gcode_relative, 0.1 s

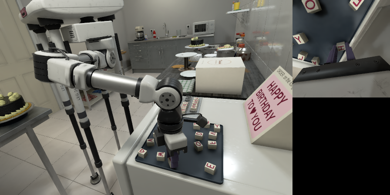R 767 -135 28, -1 0 -100, 84 -54 -1, 25. Base. Camera 989 -406 409, -68 60 -42, 70 70 -12

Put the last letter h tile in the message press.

G91 G1 X-1.7 Y3.3 Z10.1 A0.1 B0.0 C0.5 S19.2
